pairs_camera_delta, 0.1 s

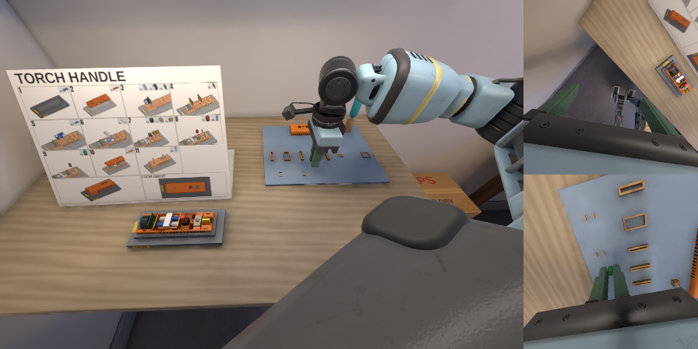R 143 -39 525, 0 67 75, -3 -75 67, 11. L -416 85 123, 0 67 74, 83 -42 38, 110. Base. Head -34 48. Camera 414, 0 -67 -74

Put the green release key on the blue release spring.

R: position x=-40 y=+6 z=-30 rotation rx=+0.0 ry=+0.0 rz=-0.1 grip=-11 | L: position x=+0 y=+0 z=+0 | base forward=+0 left=+0 turn_left=+0.0
